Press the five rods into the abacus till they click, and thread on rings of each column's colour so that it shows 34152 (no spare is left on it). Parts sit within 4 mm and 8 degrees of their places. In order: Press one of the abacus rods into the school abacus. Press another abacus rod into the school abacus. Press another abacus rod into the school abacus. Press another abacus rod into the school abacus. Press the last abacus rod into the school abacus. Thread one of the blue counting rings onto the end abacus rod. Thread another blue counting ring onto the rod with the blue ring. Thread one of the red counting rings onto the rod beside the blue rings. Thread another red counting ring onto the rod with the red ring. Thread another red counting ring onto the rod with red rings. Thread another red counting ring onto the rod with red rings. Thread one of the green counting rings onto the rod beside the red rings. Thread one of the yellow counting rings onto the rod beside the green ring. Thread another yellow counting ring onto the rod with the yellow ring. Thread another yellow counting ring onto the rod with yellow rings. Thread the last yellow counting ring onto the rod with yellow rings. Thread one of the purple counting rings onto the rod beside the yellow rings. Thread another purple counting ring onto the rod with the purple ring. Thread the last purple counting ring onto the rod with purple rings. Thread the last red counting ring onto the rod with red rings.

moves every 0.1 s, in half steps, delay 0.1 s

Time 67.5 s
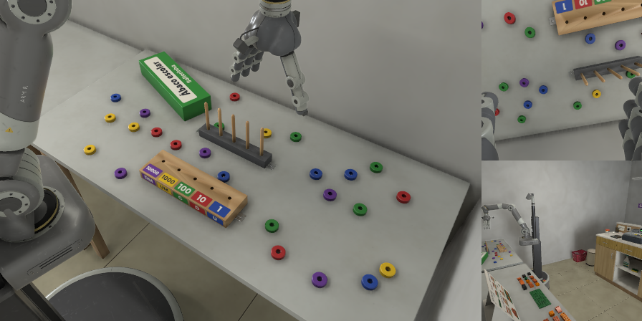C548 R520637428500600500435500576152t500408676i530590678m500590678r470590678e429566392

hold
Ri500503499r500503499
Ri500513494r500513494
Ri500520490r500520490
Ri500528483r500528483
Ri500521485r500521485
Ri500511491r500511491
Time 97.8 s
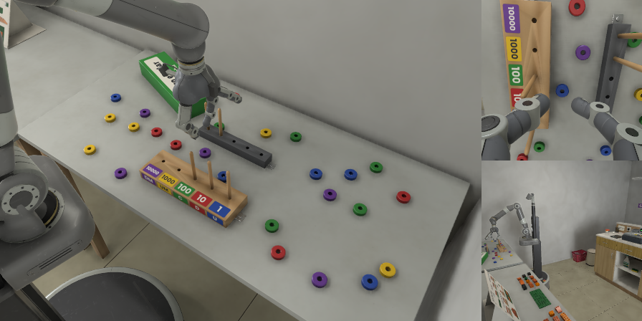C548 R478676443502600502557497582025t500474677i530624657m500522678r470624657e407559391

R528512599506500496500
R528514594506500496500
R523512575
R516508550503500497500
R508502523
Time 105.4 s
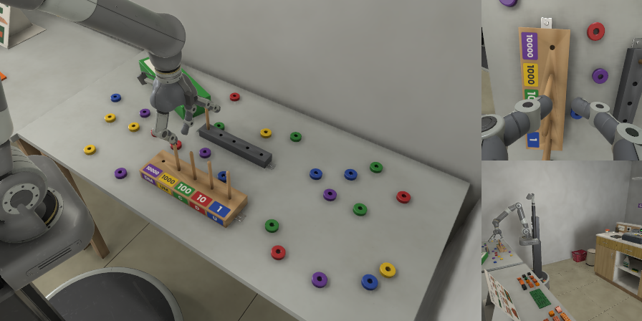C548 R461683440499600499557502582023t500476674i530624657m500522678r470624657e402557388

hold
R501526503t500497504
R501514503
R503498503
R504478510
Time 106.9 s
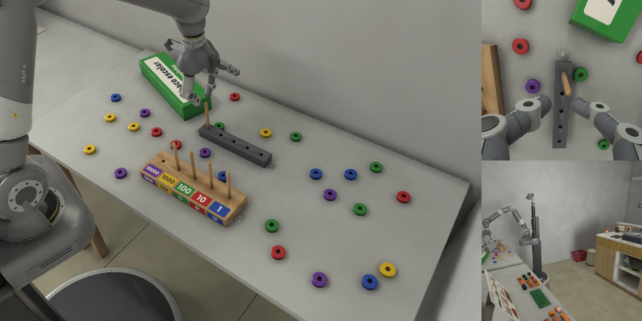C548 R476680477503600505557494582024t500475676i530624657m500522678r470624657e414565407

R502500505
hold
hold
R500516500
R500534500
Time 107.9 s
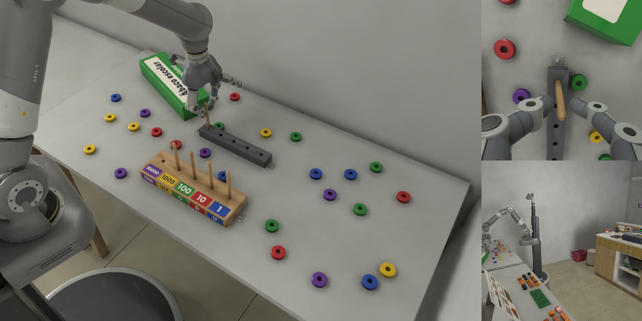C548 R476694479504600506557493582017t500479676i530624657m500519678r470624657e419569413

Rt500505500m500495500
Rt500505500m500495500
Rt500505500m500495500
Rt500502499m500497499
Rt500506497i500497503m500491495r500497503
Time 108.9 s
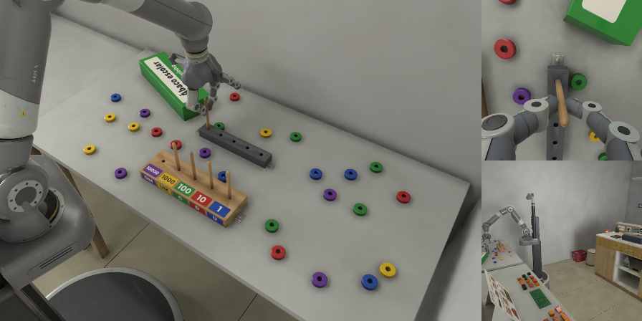C548 R476691479504600506557492582004t500485675i530616665m500513677r470616665e418569413

R476466470i500492505r500492505
R455482446i500492505r500492505
R442494432
R438502426i500494504r500494504
R439504424
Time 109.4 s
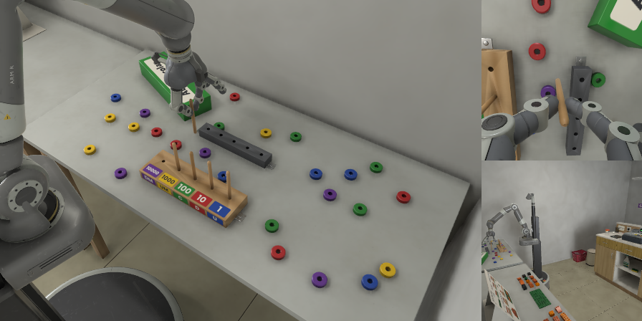C548 R466685466505600507557492582004t500485675i530605672m500513677r470605672e410562402

R439504424
R438504426i500500499r500500499
R442504432
R455502446i500500499r500500499
R470502463i500496502r500496502
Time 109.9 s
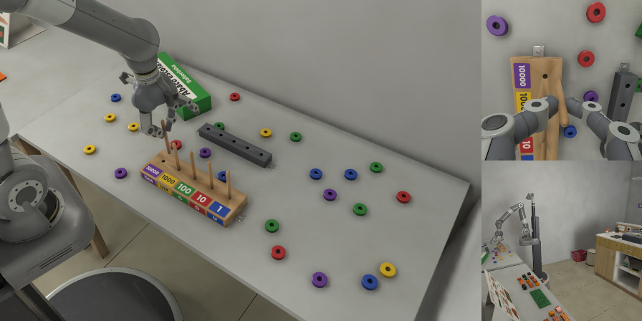C548 R449686447505600507557491582004t500485675i530601673m500513677r470601673e397556384

R485502483i500494503r500494503
hold
hold
hold
hold
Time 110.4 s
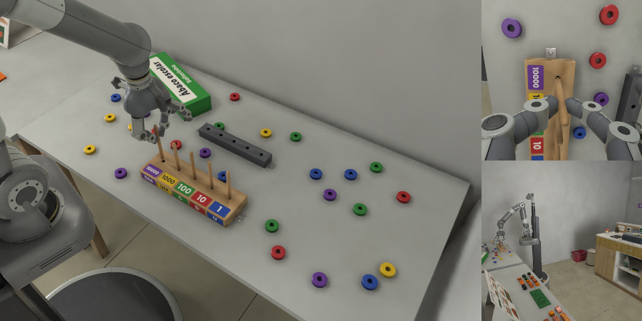C548 R446686444505600506557492582004t500485675i530596676m500513677r470596676e393556380

R500502500
R500506500
R500510500
R502512501
R502510501
R500510500
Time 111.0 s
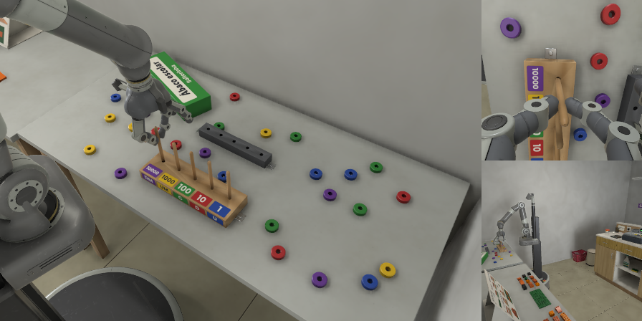C548 R446688444504600506557492582004t500485675i530596676m500513677r470596676e395556381

R500510500
R500510500
R500510500
R500510500
R500510500
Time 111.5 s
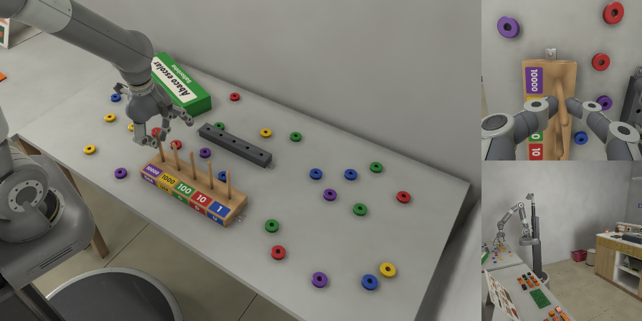C548 R446691444504600506557492582004t500485675i530596676m500513677r470596676e396556383

R500510500
R500508500
hold
hold
hold
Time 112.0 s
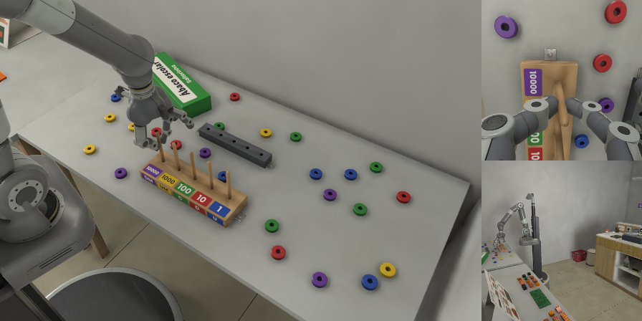C548 R446693444504600506557492582004t500485675i530596676m500513677r470596676e397556385

Rt500505498m500492497
R500502500t500501500m500499500
Rt500498500m500501500
R500498500t500497500m500502500
R501480498t500496500m500503500
R500460500497500501500t500493500i500508496m500507500r500508496
R500440500494500504500i500517491r500517491
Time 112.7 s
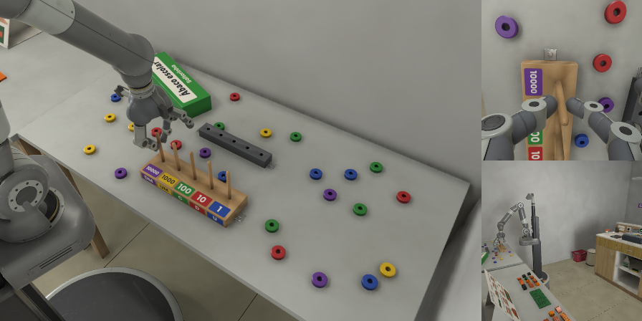C548 R446692444504600506557492582010t500482676i530596676m500515678r470596676e396556383

R502432505493500506500i500519489m500505500r500519489
R510450517493500506500i500515490r500515490
R517478527494500504500i500509493r500509493
R517504527t500499500i500508493r500508493
R512516518497500501500i500507494r500507494
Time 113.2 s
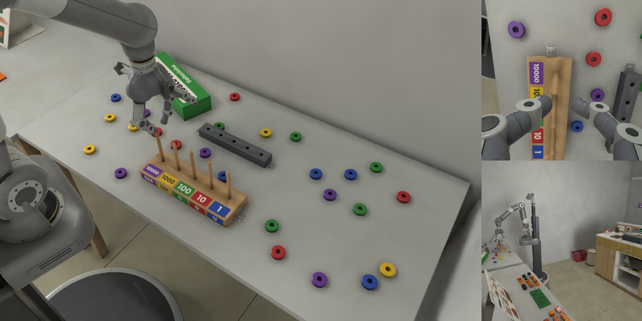C548 R448679447501600501557499582022t500476676i530617663m500522678r470617663e395556382

R505518509
R501518503
R498518499i500501499r500501499
R499520497
R500526500
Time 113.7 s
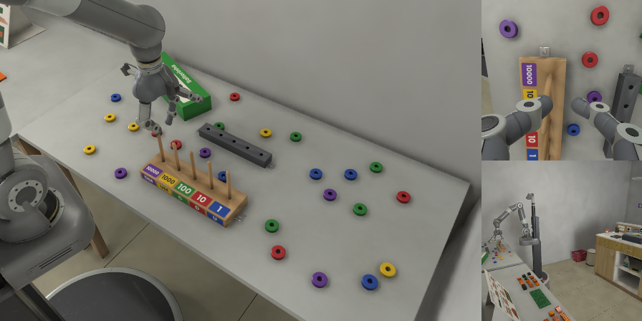C548 R449682449500600500557500582021t500477675i530624657m500522678r470624657e398557387

R502530501t500496502
Rt500495503
R503528503t500497504
Rt500497504
hold
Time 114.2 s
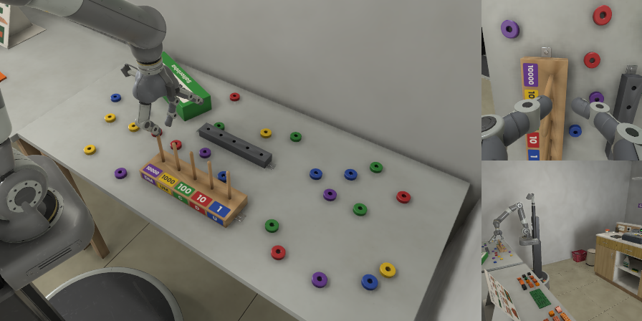C548 R449683449499600499558502582023t500476674i530625657m500522678r470625657e399557388

R501526503t500490504m500506500
R502512501t500482504m500512500
R504494502t500480504
R512474498t500481503
R528460495t500491500
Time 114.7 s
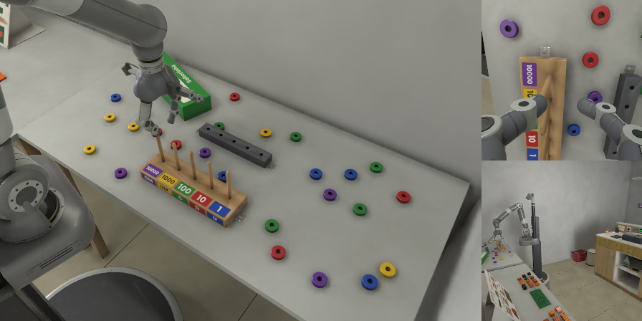C548 R450682449499600499557502582043t500465677i530625657m500531678r470625657e399557387

R561470493t500502498
R591490490t500507498
R604506490
R605512488
R602516489
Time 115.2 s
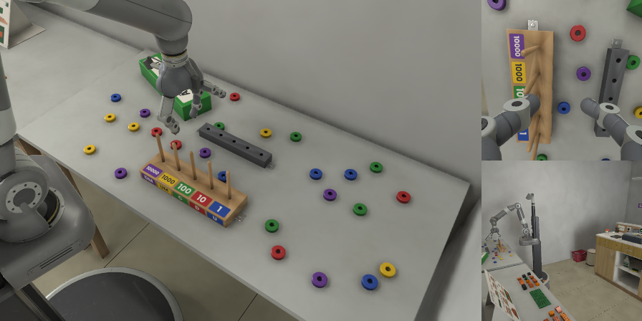C548 R468677447500600500557500582049t500462676i530625657m500534678r470625657e404558390

R602520489
R600528488
R598532489
R598536489
R597540491
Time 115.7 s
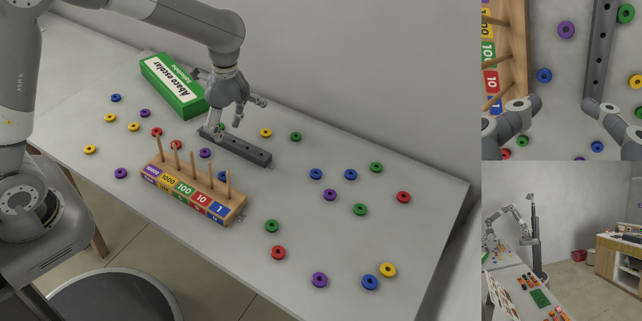C548 R496683443499600500557501582048t500463676i530625657m500534678r470625657e422566401

R595542490
R595542490
R595542490
R594544492
R594544492
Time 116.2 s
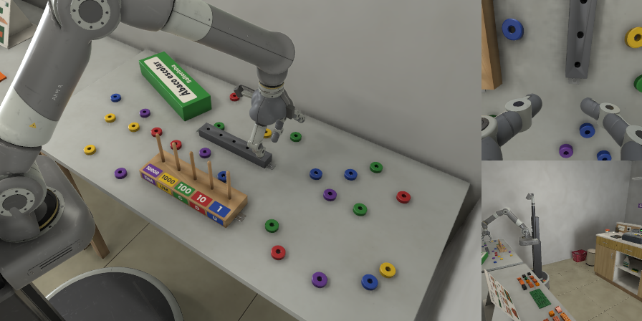C548 R523695440499600500557501582048t500463676i530625657m500534678r470625657e443579407

R595542490
R593540489
R588540491
R570532494
R547520496
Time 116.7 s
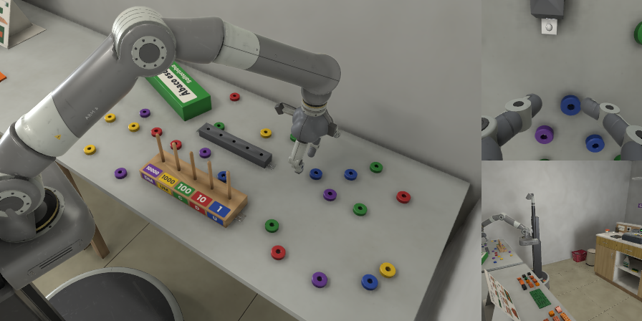C548 R549706437499600500557501582048t500463676i530625657m500534678r470625657e462600409

R524508499
hold
hold
hold
hold
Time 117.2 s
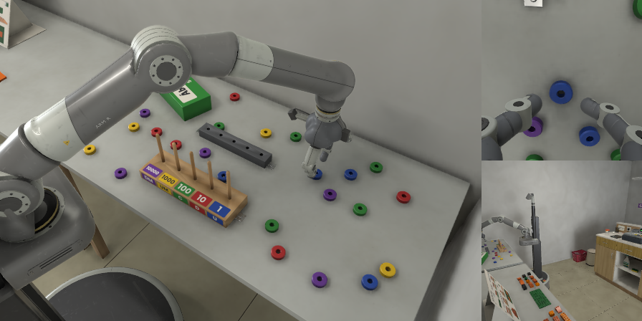C548 R556709436500600500557500582048t500463676i530625657m500534678r470625657e467607409

R500512500
R500526500
R500532500
R500530500t500505500m500496500
R500522500t500506500m500495500
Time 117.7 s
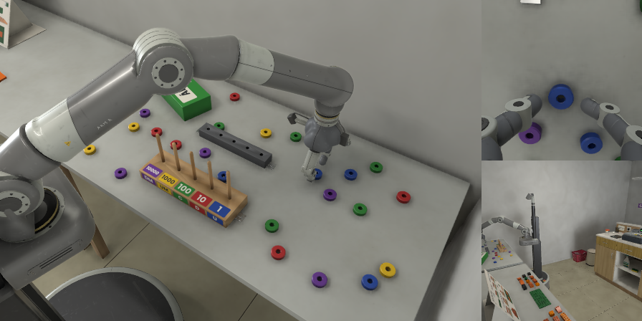C548 R556714436500600500557500582048t500463676i530625657m500534678r470625657e468609409

R500514500t500506500
Rt500506500m500495500
Rt500506500m500495500
Rt500506500m500495500
R499504502t500506499m500495500
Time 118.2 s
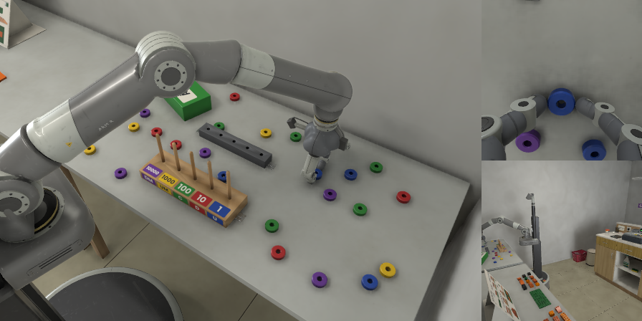C548 R556717436500600500557500582034t500470676i530625657m500527678r470625657e468610409

Rt500504499i500499501m500495499r500499501
Rt500510497i500495504m500485495r500495504
Rt500516494i500493506m500476490r500493506
Rt500518494i500493506m500475490r500493506
R499502502t500519494i500492506m500474490r500492506
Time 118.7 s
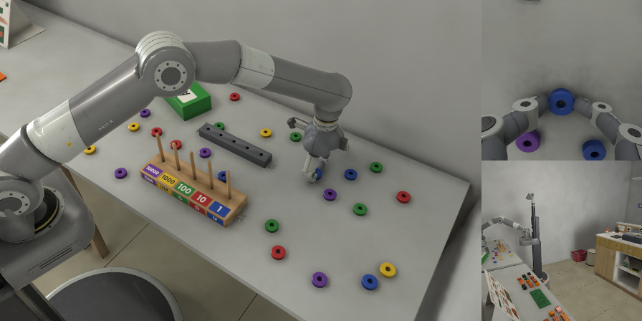C548 R556717436500600500557500582029t500472676i530621660m500524678r470621660e468610409

R499488502t500518494i500492506r500492506
R494468498i500492506r500492506e488480504
R473448487i500492505r500492505
R450436479i500492505r500492505
R437434474
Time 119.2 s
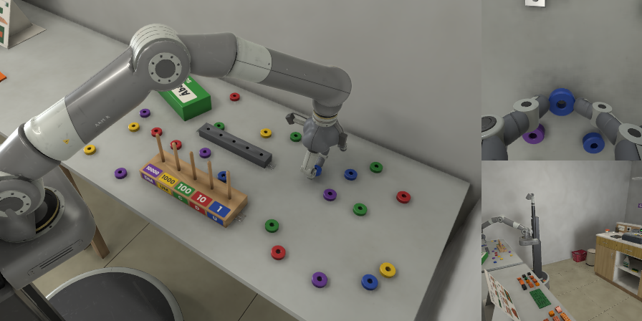C548 R553711435500600500557500582028t500473676i530609669m500525678r470609669e465604409

R433440470i500494503r500494503
R429442468
R427442467i500495502r500495502
R427442467i500495502r500495502
R427444467
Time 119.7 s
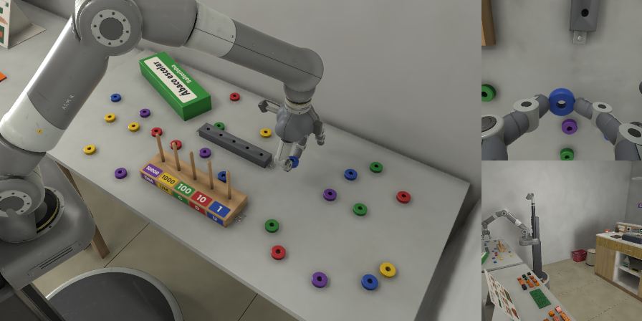C548 R534694427501600501557499582028t500473676i530600674m500525678r470600674e448581403

R425448466i500496502r500496502
R421452465
R418460463
R416468463
R416476463
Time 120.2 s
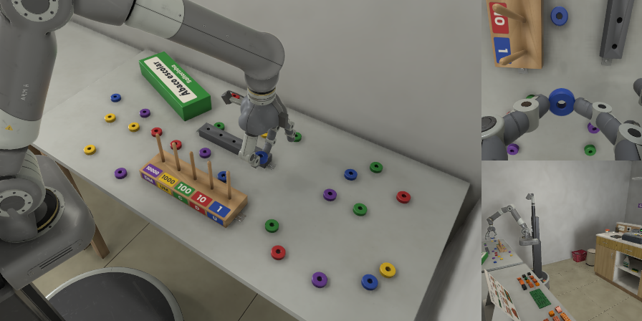C548 R513680418501600501557499582028t500473676i530595676m500525678r470595676e427566393

R421486465
R444504474
R469516485
R490514494
R496504498
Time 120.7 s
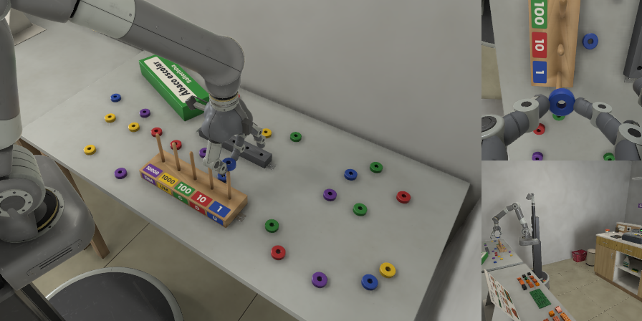C548 R495679410501600500557499582028t500473676i530594677m500525678r470594677e413559386

hold
hold
R503508499
R503516497
R501520498
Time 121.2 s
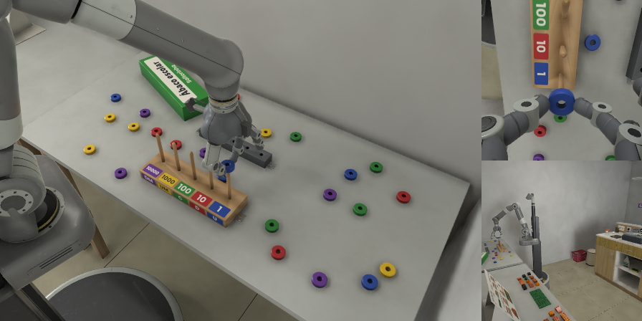C548 R495680410500600500557500582028t500473676i530594677m500525678r470594677e413560386

R500520500
R500526500
R500534500
R500550500
R500566500
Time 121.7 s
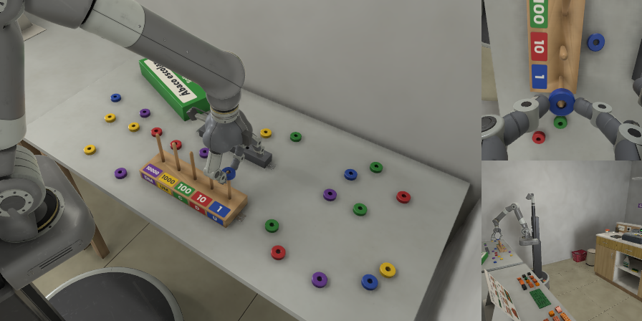C548 R495687410500600500557500582028t500473676i530594677m500525678r470594677e417561388

R500572500
R500568500
R500556500
R500542500t500513496m500480493
R500524500t500504499m500493498
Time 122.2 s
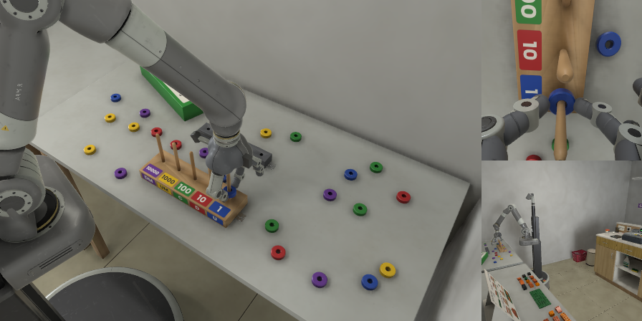C548 R495705410500600500557500582028t500473676i530594677m500524678r470594677e427566393

R500510500t500499500m500501500
Rt500498500m500502500
Rt500497500m500503500
Rt500496500m500504500
Rt500495500i500515492m500504500r500515492
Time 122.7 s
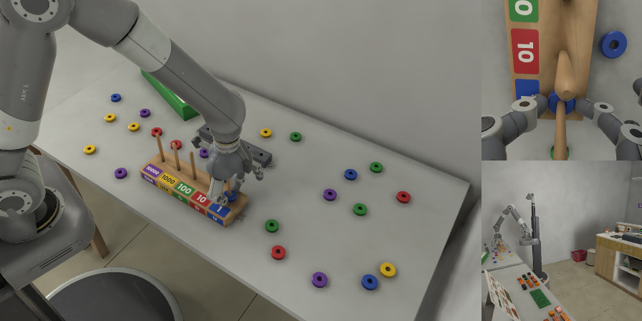C548 R495708410500600500557500582033t500470676i530594677m500527678r470594677e429567394

Rt500495500i500517491r500517491
R498494499t500493500i500517490m500504500r500517490
R498476499t500494500i500516489r500516489
R500452500t500498500i500513490r500513490
R500424500i500509492r500509492
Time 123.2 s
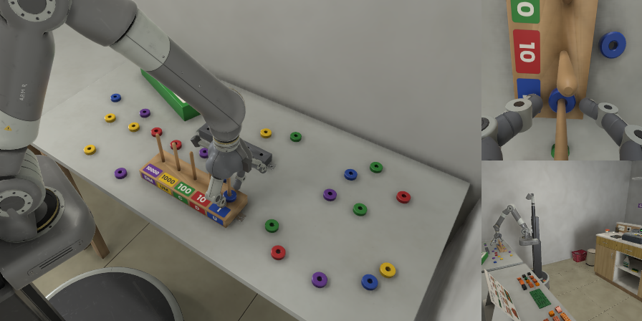C548 R495706410500600500557500582046t500463676i530615665m500533678r470615665e428566393

R500410500i500504496r500504496
R500414500499506502500t500501500i500505496r500505496
R501432503499514502500i500503497r500503497
R500456504500524500500i500505496r500505496
R498472504500534500500i500502498r500502498
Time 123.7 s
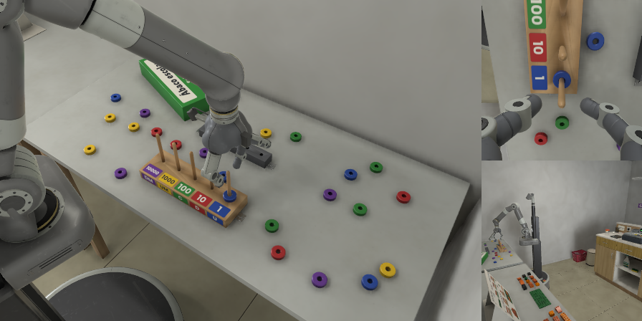C548 R495685410500600500561500579047t500463676i530623659m500534678r470623659e416560387

R499478508499536502500
R499480513499536502500
R498484514500536500500
R496486516500536500500
R495490517500536500500
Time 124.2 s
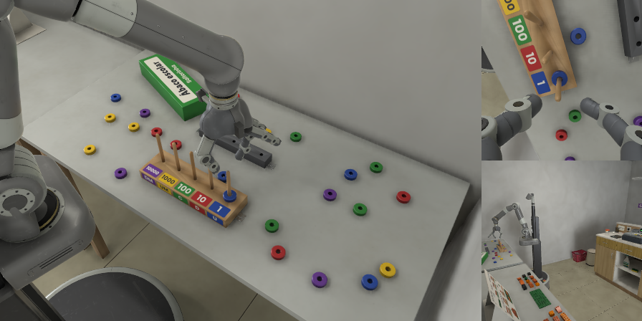C548 R494678413500600500584500554047t500463676i530625657m500534678r470625657e413559387

R495492522500536500500
R494494524500536500500
R494498526500536500500
R494500530500536500500
R494500530500536500500
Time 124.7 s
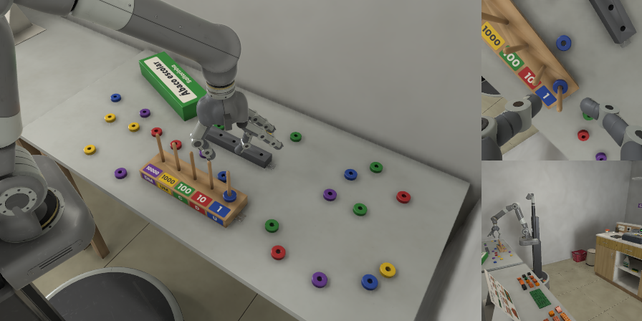C548 R493677419500600500598500521047t500463676i530625657m500534678r470625657e412559389

R492500529502534501500
R493502527502534501500
R494502526500536500500
R496504524500536500500
R495506522500536500500
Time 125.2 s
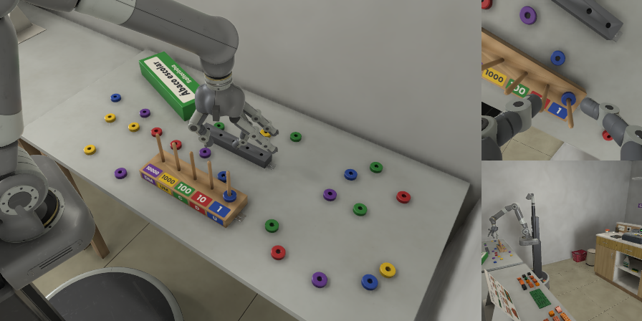C548 R491677427500600500599500486047t500463676i530625657m500534678r470625657e412560392

R495514522500534500500
R494524524500528500500
R495542522500520500500
R496572514
R497594507
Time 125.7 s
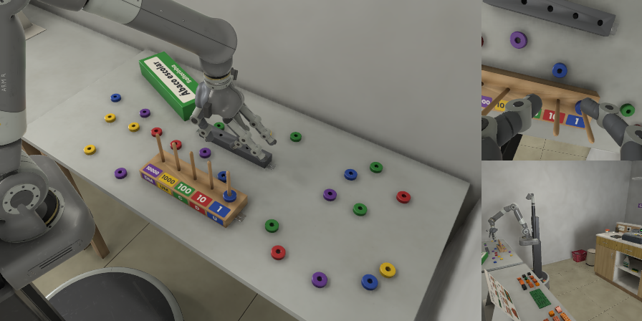C548 R490683433500600500591500458047t500463676i530625657m500534678r470625657e415562396

R499600502
R500590500
R501568498
R501542498
R498518499
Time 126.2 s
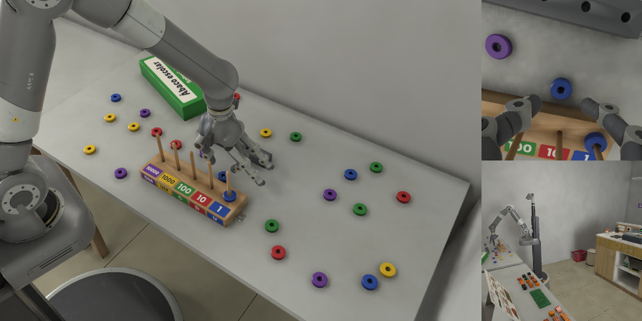C548 R490707434499600499591500458047t500463676i530625657m500534678r470625657e425569406

hold
hold
hold
R500512500
R500526500
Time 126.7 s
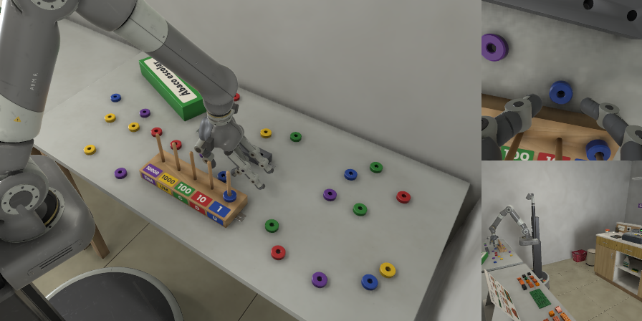C548 R490709434500600500591500458047t500463676i530625657m500534678r470625657e426569407

R500532500
R500530500t500504500m500496500
R500522500t500505500m500495500
R500514500t500505500m500495500
Rt500505500m500495500
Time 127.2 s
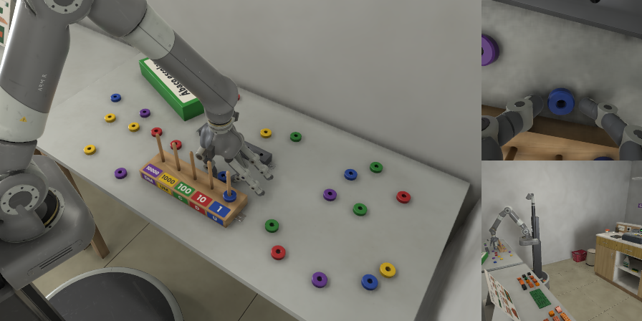C548 R490717434500600500591500458042t500466676i530625657m500531678r470625657e430573410

Rt500505500m500495500
Rt500505500m500495500
R501504498t500505500m500495500
Rt500505500m500495500
Rt500504499i500499501m500495499r500499501
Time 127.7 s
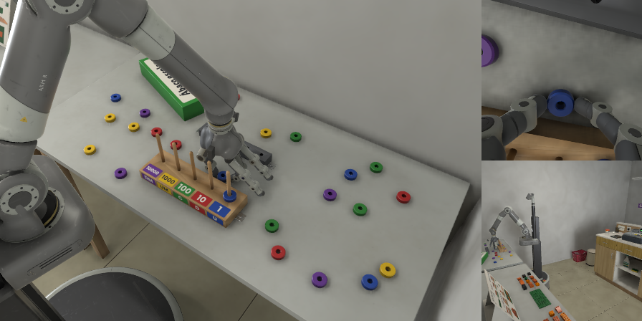C548 R490717434500600500591500458032t500470676i530625657m500525678r470625657e430573410

Rt500510497i500494505m500485495r500494505
Rt500517494i500493506m500476490r500493506
R501502498t500517494i500492506m500475490r500492506
R501484498t500518494i500492506m500474490r500492506
R501462498i500492506r500492506
R500432500i500492505r500492505
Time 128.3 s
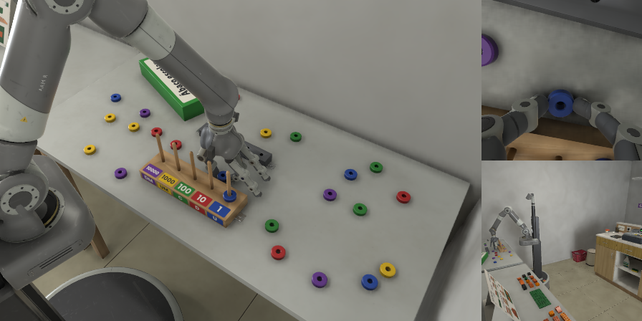C548 R490716434499600500591501458028t500472675i530615664m500523677r470615664e430572409

R500408500i500492505r500492505
R500398500500500500500i500492505r500492505
R500400500i500492505r500492505
R502416501500492500500i500492505r500492505
R500438500499482502500
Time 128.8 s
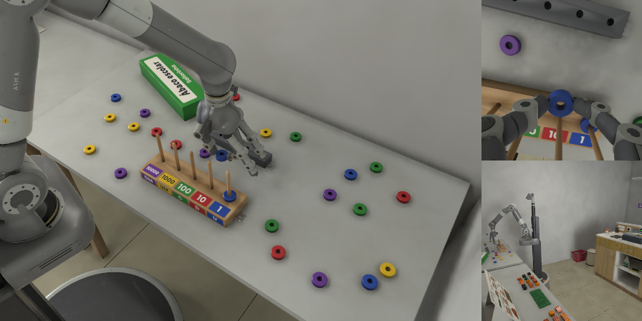C548 R490692434501600501591500458028t500472675i530603672m500523678r470603672e418564400

R501458498499474502500
R502472494499466502500
R501478492500464500500
R503480488498464499500
R504484486498464499500
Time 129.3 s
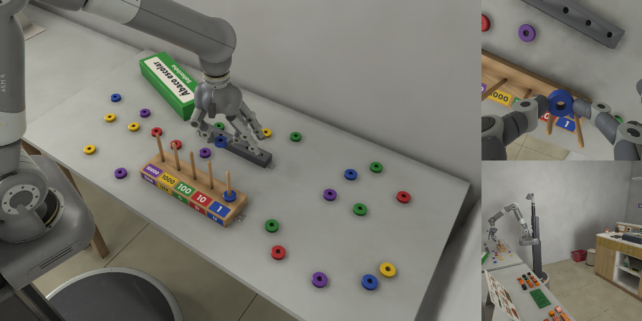C548 R490680433500600501599500483028t500472675i530598676m500523678r470598676e413561394

R504488486500464500500
R504492480499464502500
R506492476499464502500
R506496476500464500500
R506498474500464500500
